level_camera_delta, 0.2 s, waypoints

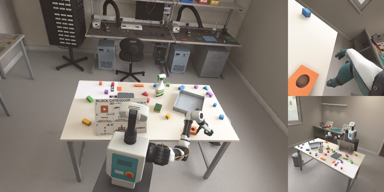R 611 1179 1006, 0 100 -3, 99 0 -11, 86, tips 15 -4 124, 24 97 125, 6 97 125, -10 40 66, -22 40 60. Base. Camera 1256, 6 63 77, 100 -10 0

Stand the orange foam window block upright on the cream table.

R482500520521500498501t500500500m500500500l500500500
